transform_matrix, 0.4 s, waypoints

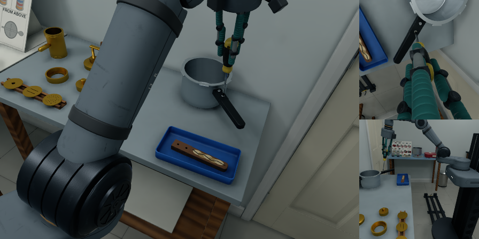R 680 -143 258, 20 -6 -98, 85 51 14, 31. Base. Camera 66 -242 592, 68 23 -69, 41 -91 10
matrix: -0.486 0.851 0.198 0.680 0.860 0.506 -0.063 -0.143 -0.154 0.139 -0.978 0.258; gripper: 0.031
base: 0.000 0.000 0.000

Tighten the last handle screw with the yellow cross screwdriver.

matrix: 0.290 0.938 0.189 0.678 0.957 -0.287 -0.045 -0.142 0.013 0.194 -0.981 0.255; gripper: 0.000
